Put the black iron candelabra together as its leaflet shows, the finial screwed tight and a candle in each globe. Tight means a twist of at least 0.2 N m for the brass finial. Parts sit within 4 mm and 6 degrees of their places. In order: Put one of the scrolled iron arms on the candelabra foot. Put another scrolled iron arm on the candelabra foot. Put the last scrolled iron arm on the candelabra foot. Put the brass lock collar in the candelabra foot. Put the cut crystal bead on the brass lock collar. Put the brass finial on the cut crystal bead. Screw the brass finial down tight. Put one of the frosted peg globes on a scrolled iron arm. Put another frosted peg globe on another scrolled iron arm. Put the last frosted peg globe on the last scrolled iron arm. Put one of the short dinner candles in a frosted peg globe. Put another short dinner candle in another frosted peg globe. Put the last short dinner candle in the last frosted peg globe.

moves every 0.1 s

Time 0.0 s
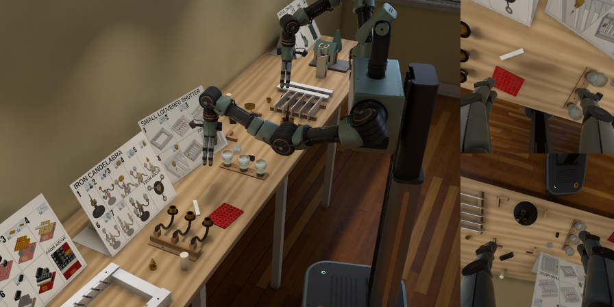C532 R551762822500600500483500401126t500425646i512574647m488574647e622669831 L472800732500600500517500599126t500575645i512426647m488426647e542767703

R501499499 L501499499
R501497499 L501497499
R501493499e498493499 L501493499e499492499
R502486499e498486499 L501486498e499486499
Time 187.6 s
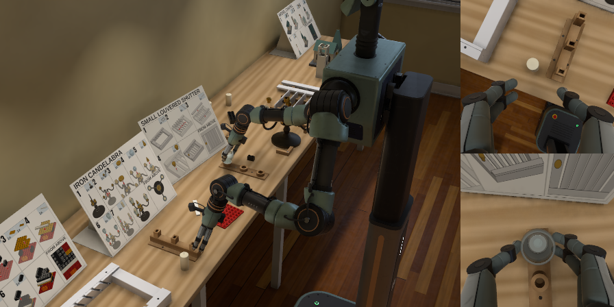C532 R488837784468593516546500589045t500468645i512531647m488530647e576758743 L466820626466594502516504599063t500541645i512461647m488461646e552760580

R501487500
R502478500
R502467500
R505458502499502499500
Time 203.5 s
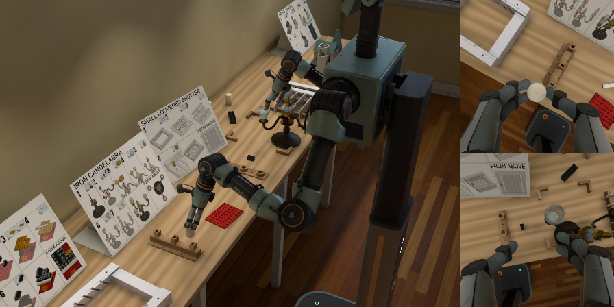C532 R535782802473593525556494582062t500460646i512539647m488539647e619762764 L458802629467595501502500600022t500521645i512482647m488481646e540757580

L513449507500505501500
L513450507500505501500
L514450507500504500500
L513452507500504500500
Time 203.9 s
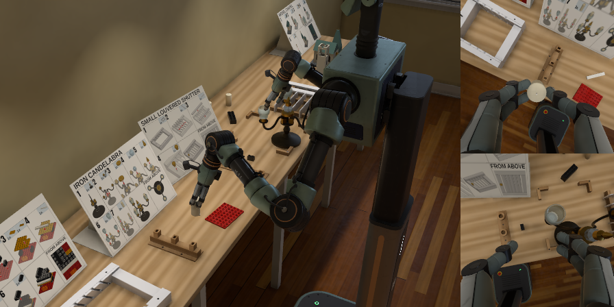C532 R535782802473593525556494582062t500460646i512539647m488539647e619762764 L463781632466594503509500600022t500521645i512482647m488481646e533749573

L511459505500504501500
L509470504500503501500
L506480503500502500500
L504487502
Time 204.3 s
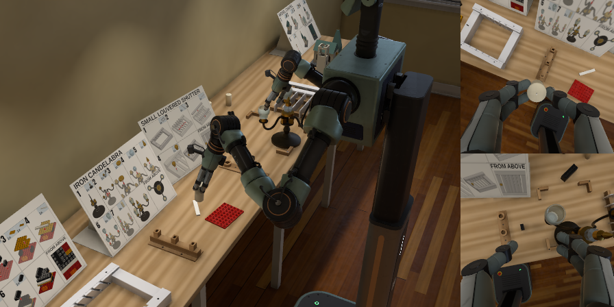C532 R535782802473593525556494582062t500460646i512539647m488539647e619762764 L467768634465594504513500599022t500521645i512482647m488481646e527742569

L502493500
hold
hold
hold
B501499498
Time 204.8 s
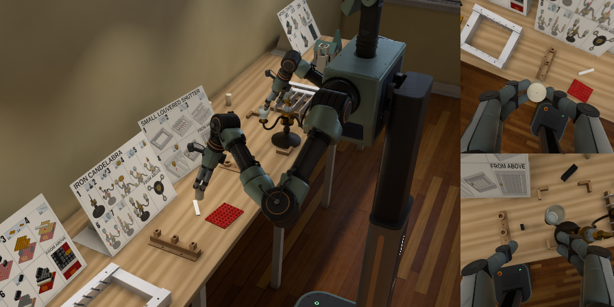C532 R535782802473593525556494582062t500460646i512539647m488539647e619762764 L467767634466594504513500599022t500521645i512482647m488481646e526741569

B502494491
B505487482
B508480472
B510474461
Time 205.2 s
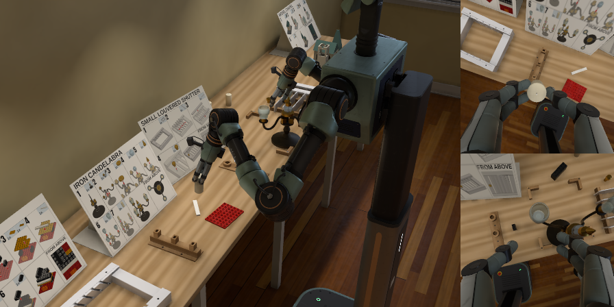C532 R543782811474593527561494579062t500460646i512539647m488539647e623762768 L466767648466594507519500598022t500521645i512482647m488481646e523741578

B512467451
B514461444
B516457438
B517452429
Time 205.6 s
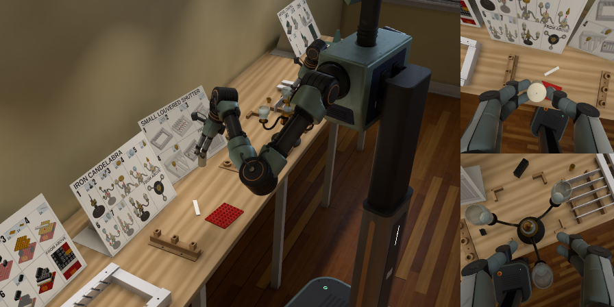C532 R571782837479593531573494568062t500460646i512539647m488539647e642762780 L467767689468594512535500594022t500521645i512482647m488481646e513741608

B518448424
B518445420
B519443418
B519441414
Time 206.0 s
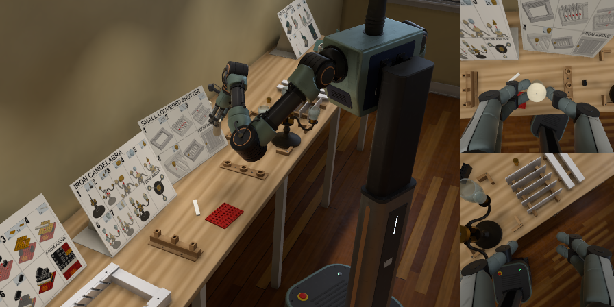C532 R610782861485593534585494552062t500460646i512539647m488539647e671762792 L479767737471594518553500585022t500521645i512482647m488481646e507741653

B520441414
B519441414
B519443417
B519444418
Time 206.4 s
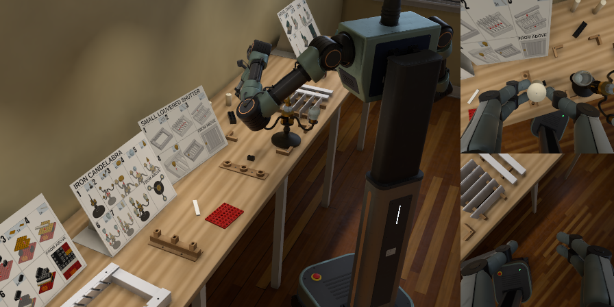C532 R669782881495593537596494527062t500460646i512539647m488539647e705762797 L509767796477594525574500567022t500521645i512482647m488481646e512741701

B518447422
B517451429
B515455435
B514461443
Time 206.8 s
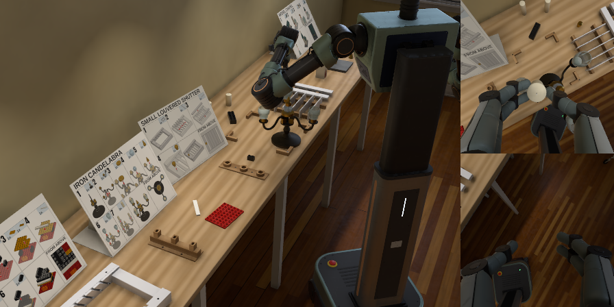C532 R715783884502593537600495507062t500460646i512539647m488539647e735762795 L542767833482594529586501552022t500521645i512482647m488481646e525741742

L499499497 B512468451
B511473459
B508479469
B505486480
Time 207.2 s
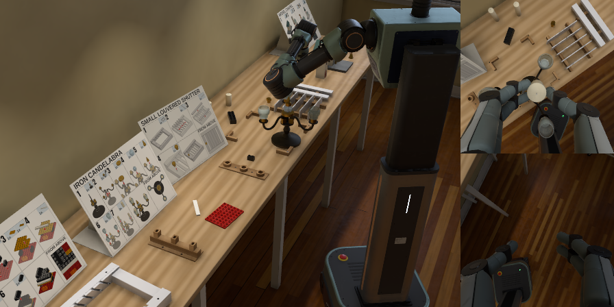C532 R739783882506593537600495497062t500460646i512539647m488539647e751762791 L562767850485594531591501542022t500521645i512482647m488481646e537741763

B503493489
hold
hold
hold
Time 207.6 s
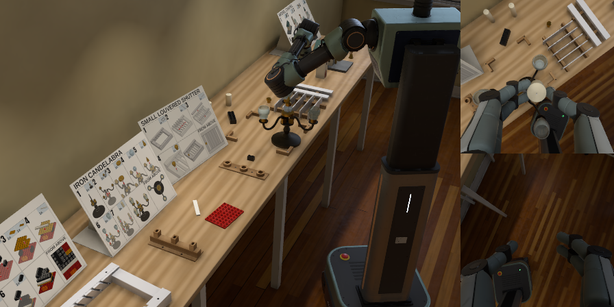C532 R741782882507593537600494495062t500460646i512539647m488539647e754762790 L563767851486594531591500541022t500521645i512482647m488481646e539741767

hold
hold
hold
hold
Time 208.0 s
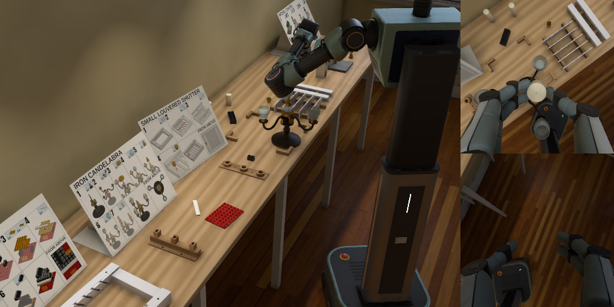C532 R741783882507593536600494495062t500460646i512539647m488539647e753762790 L563767852486594531591500541022t500521645i512482647m488481646e539741767

hold
hold
L496507510499500500500
L492515523498501500500
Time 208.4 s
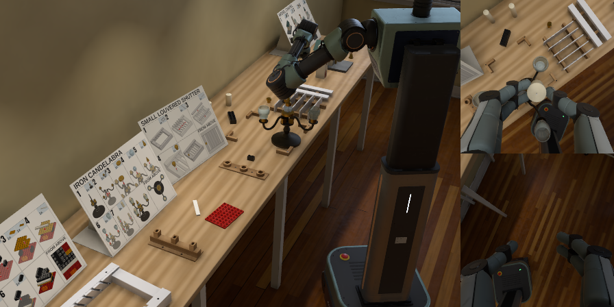C532 R741782881507593537600494495062t500460646i512539647m488539647e753762790 L562769854486594531591500541022t500521645i512482647m488481646e541743768

L490523535497501499500
L489524538498501499500
L491523531498501500500
L493519520
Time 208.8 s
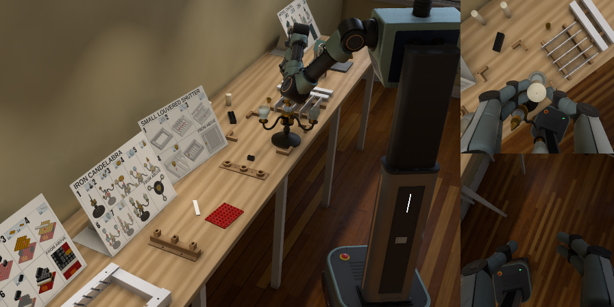C532 R741783882507593536600494495062t500460646i512539647m488539647e753762790 L558779868487596527592501539022t500521645i512482647m488481646e556755779

L497513509
L499508502500500500500
L500504499
hold
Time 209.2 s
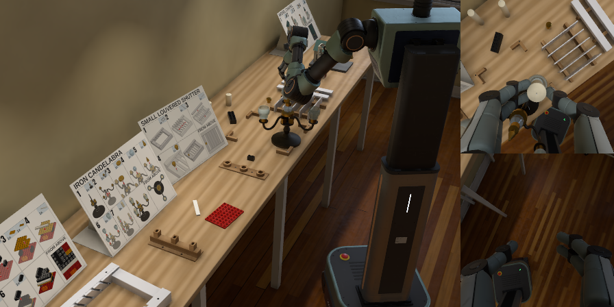C532 R741782882507593537600494495062t500460646i512539647m488539647e753762790 L558782869487596527592501539022t500521645i512482647m488481646e560757781

hold
L500499499
hold
L500500498
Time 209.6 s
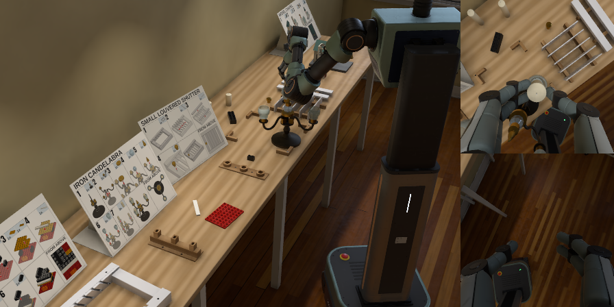C532 R741782882507593536600494495062t500460646i512539647m488539647e753762790 L558782870487596527592501539022t500521645i512482647m488481646e560757781

L500503499
L500506499
L501509499
L501513499
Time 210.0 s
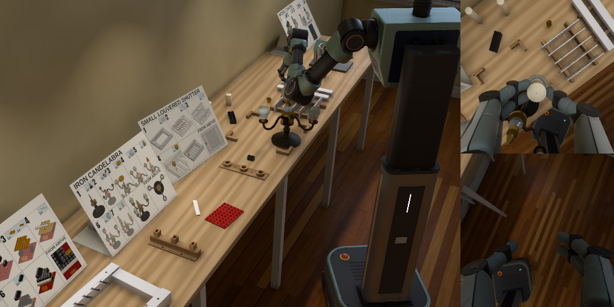C532 R741782882507593537600494495062t500460646i512539647m488539647e753762790 L558785870487596527592501539022t500521645i512482647m488481646e560758780

L500515499
L500516499
L500516499
L500513499
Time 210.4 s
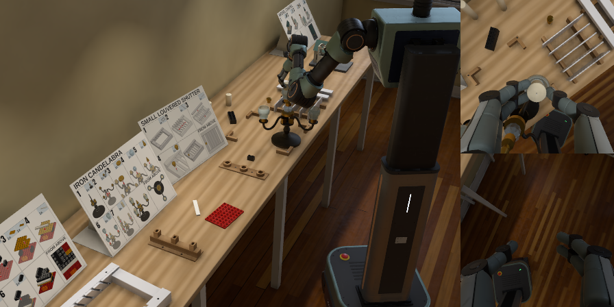C532 R741782882507593537600494495062t500460646i512539647m488539647e753762790 L558792870487596526592501539022t500521645i512482647m488481646e563760778

L500508499t500493498i500507497
hold
hold
hold
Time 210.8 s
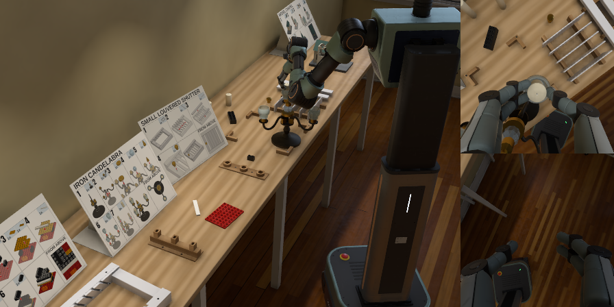C532 R741782882507593537600494495062t500460646i512539647m488539647e753762790 L558794870487596527592501539022t500521645i512482646m488481646e564760778

Lt500496499i500503499m500503499
Lt500499500i500500501m500500501
Lt500501500i500498500m500498500
Lt500503500i500497500m500497500
